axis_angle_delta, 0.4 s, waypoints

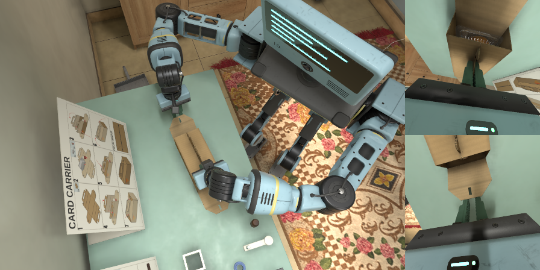R 442 -330 65, 6 14 -99, 90 -44 0, 14. L 546 -117 74, -25 -51 -82, 90 -44 1, 3. Base. Camera 787 69 1016, -32 -26 -91, -63 78 0

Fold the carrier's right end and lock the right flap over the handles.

right position: 2.4 4.7 2.5; rotation: 0.89 -0.46 0.00 14.5
left position: 0.0 -0.1 -0.1; rotation: 0.97 -0.25 0.04 0.4; gripper: 0.0
base: 0.0 0.0 0.0
